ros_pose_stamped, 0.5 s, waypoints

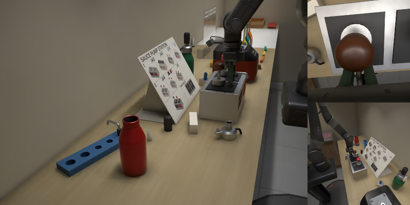R 367 7 159, -4 0 -100, -3 -100 0, 16. Base. Camera 244 1118 540, 35 -85 -40, -93 -37 -4
pose: {position: {x: 0.3669, y: 0.0066, z: 0.1594}, orientation: {x: -1.000, y: 0.016, z: 0.020, w: 0.001}}
gripper: {position: 0.0164}
base: {forward: 0.0000, left: 0.0000, turn_left: 0.000}

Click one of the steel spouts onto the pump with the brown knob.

pose: {position: {x: 0.3651, y: 0.0069, z: 0.1422}, orientation: {x: -1.000, y: 0.021, z: 0.019, w: 0.001}}
gripper: {position: 0.0003}
base: {forward: 0.0000, left: -0.0004, turn_left: 0.000}
